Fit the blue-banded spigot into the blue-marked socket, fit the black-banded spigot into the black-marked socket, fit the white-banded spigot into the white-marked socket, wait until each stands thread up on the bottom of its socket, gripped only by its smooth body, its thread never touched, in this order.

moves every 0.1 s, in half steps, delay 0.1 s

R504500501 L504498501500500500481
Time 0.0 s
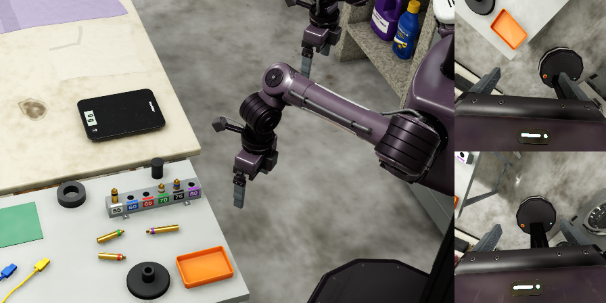C545 R566783613500600500549500587110e630718655 L528806531500600500549500587110e590727488

L489502515503496505500
L467510538504488514462
L448516559505482518500
L438520573505480518460
L432522579507482519500
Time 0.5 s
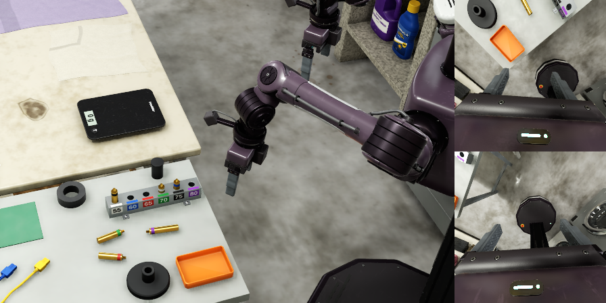C545 R566783613500600500549500587110e630718655 L519809541490599502540502592071e584729489

L429520583506482521470e437506543
L431520581506482521500e432514546
R504498499 L432520579506482521491e427524547
L433518576506482521500e430534545
L439516569506482521500e435540543
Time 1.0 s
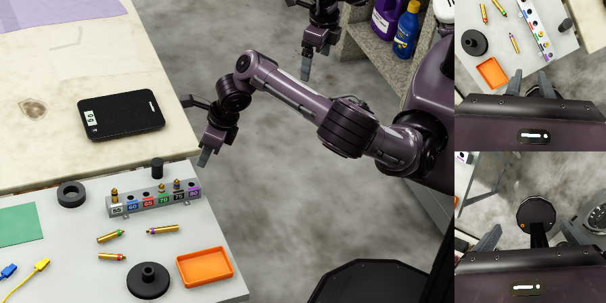C545 R566783613500600500549500587110e630718655 L499815563472596504523503597030e566732501

L449514558508482521500e451530537
L461508546508482521500e467520532
L477502528505486516500e478514523
L493500510
hold
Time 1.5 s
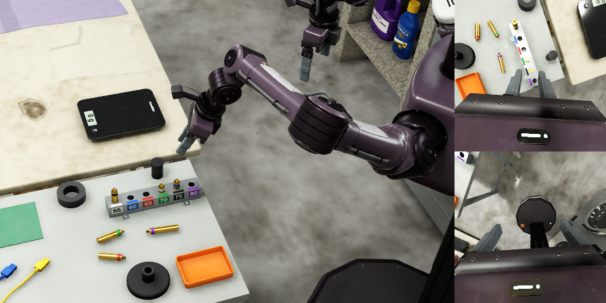C545 R566783613500600500549500587110e630718655 L487818575457590503507500600030e554738510

hold
hold
hold
L504496501
L506494502
hold
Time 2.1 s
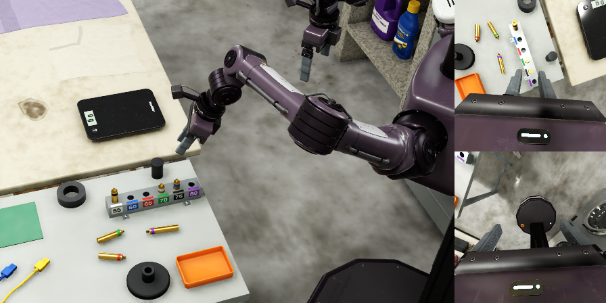C545 R566783613500600500549500587110e630718655 L487818575456590503507500600030e554739510

hold
hold
R504504501 L502504501
R504518501e496520499 L502518501e496520505
R504534501e497536497 L504534501e496538505
R502546501e496546501 L504544501e496544505
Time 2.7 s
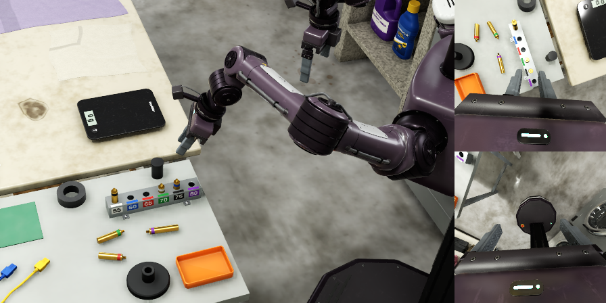C545 R566784613500600500549500587110e630719655 L487819575456590503507500600030e554740510

R502548501e493546504 L502546499e496544505
R504542501e496542501 L502542499e497542503
R504536501e498540499 L504536501e496540505
R504532501e499538496 L504532501e498538506
R504522501e504532489 L502522501e501534504
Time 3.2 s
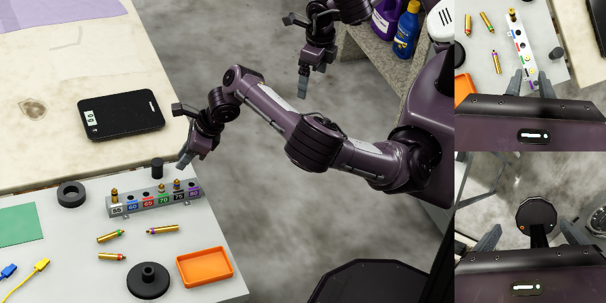C545 R566797613500600500549500587110e629731656 L487833575456590503507500600030e554752510

L502506501
hold
hold
hold
R502502501
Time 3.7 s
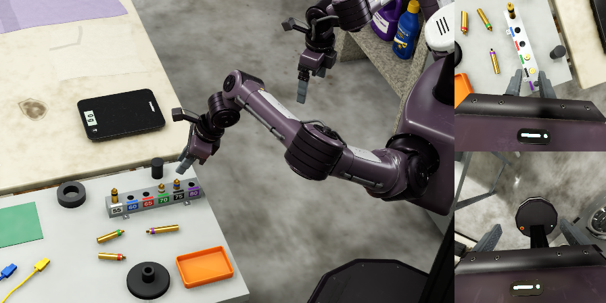C545 R567800613500600500549500587110e630735655 L487835575456590504507500600030e554756510

L499508502
L494528506501500504500e480528504
L490546512500500506500e473536506
L491560510500500506500
L494560506500500506500
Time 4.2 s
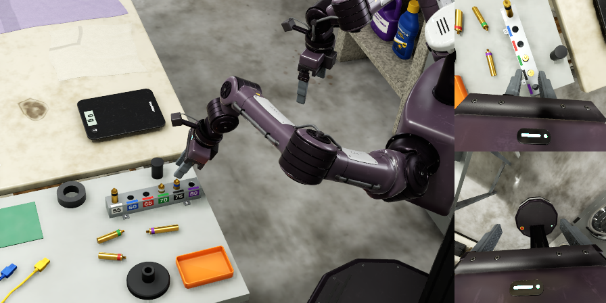C545 R566800613500600500549500587110e630735655 L486842576454589503507500600030e551760511

L499550502
L504534501
L504518501
L504508501
hold
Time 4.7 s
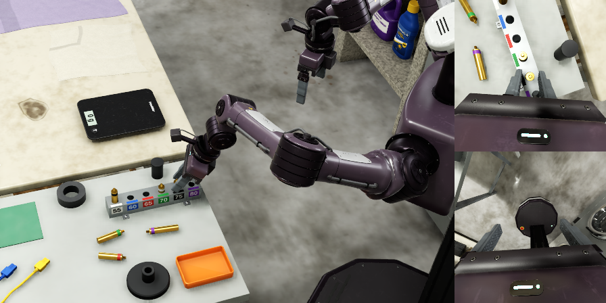C545 R566800613500600500549500587110e630735655 L484854577452588503507500600030e548764513

hold
L502498499500500500470
hold
hold
hold
hold
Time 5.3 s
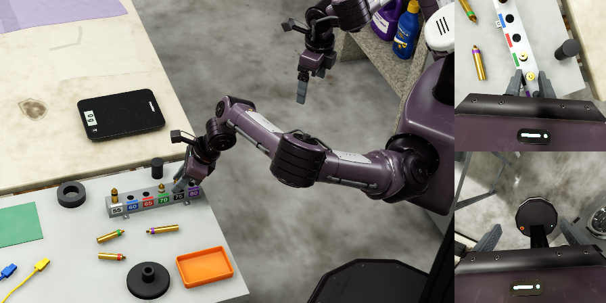C545 R566800613500600500549500587110e630735655 L484854577452588504507500600024e548764513

hold
hold
hold
L502484501
L502468501
L502448501
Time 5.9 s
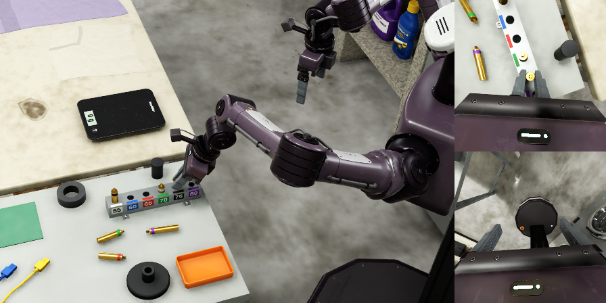C545 R566801613500600500549500587110e630735655 L484853577452588504507500600015e548764513

L500434500499500502500
L487434496
L467442490
L441466480
L421488472
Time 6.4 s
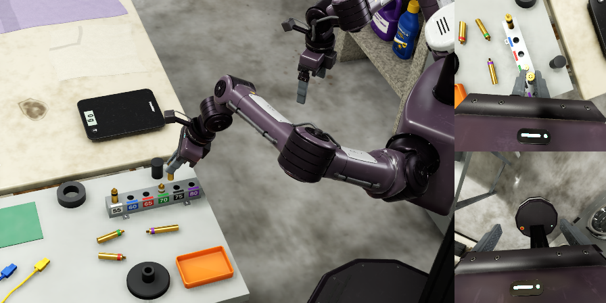C545 R567800613500600500549500587110e630735655 L479837575452588504508500600015e551759512

L414498467
L420500469
L438516477
L460532486
L483536493
